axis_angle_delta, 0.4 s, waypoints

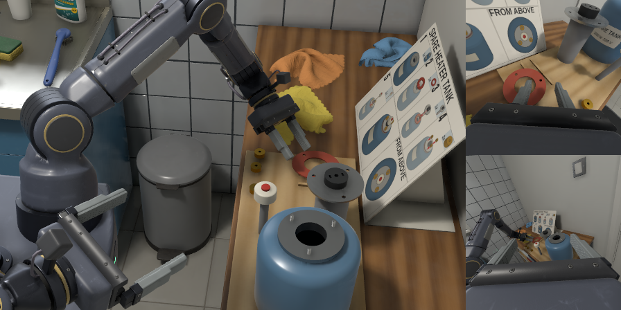R 299 -137 1174, 63 77 -14, 74 -64 -21, 110. L 504 445 829, 60 -58 -55, -66 -75 8, 48. Base. Camera 448 -664 1773, -6 75 -66, 100 10 2

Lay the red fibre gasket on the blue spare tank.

right position: 0.0 0.0 0.0; rotation: 0.67 -0.72 0.18 0.1
left position: 0.3 0.3 -0.5; rotation: 0.68 0.54 0.50 0.3
base: 0.0 0.0 0.0
